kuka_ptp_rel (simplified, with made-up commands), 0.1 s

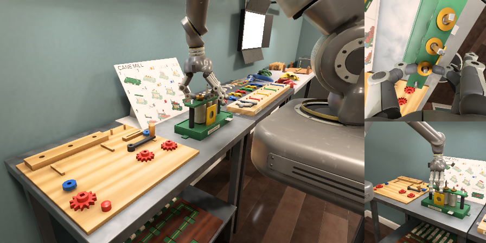R joints -16 38 -46 106 10 57 99, 538 -209 139, -6 -11 -99, -91 -40 10, 29, tips 0 -28 158, 30 103 174, 0 24 159, -30 95 176. Torso joints 761. Base. Camera 26 496 384, 61 -70 -37, -75 -66 0

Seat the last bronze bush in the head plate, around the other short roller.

PTP_REL {A1 0.13, A2 0.23, A3 0.16, A4 0.02, A5 0.27, A6 -0.25, A7 -0.03}
GRIP(14.2)
